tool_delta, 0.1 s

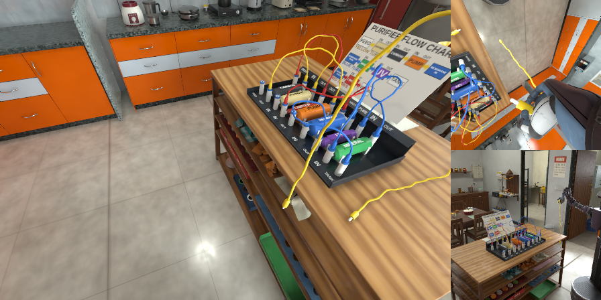R 327 92 292, 23 34 91, -84 54 1, 1, tips 14 31 89, 15 51 91, 5 38 53, -9 36 47, -18 35 43. Base. Head 10 46. Camera 608, 0 72 70, 100 0 0

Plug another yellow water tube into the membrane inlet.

R486492491500500500499t503516491i504482489m500500500r500499500l500500500 B500500500
